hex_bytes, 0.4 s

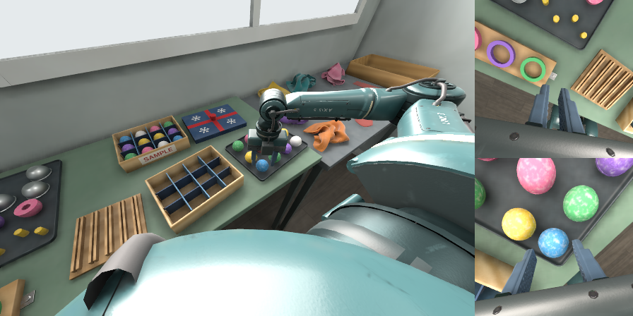R 87 408 352, 1 100 0, 100 -1 -7, 52. L -498 236 31, 0 100 0, 66 0 75, 15. Base. Head -29 48. Camera 460, 0 74 67, 100 0 0

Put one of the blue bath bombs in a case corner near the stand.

8008038DA7F78007E7864800800800800800800DDB800800800800800
